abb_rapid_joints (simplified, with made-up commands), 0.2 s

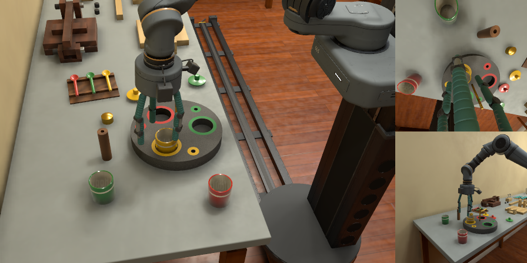R joints 12 -35 44 87 -17 54 -54, 622 134 989, 7 -1 -100, 90 -42 6, 80. Torso joints 849. Base. Camera 677 845 1647, -16 -72 -68, -98 19 3
MoveAbsJ [11.8,-35.3,44.0,86.7,-16.7,53.8,-54.0], v10, fine, tool0;
g_MoveTo 80.2;
Set_torso [848.6];
Set_base [0.0,0.0,0.0];

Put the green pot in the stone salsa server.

MoveAbsJ [6.8,-32.6,48.2,77.4,-22.1,55.1,-55.6], v300, fine, tool0;
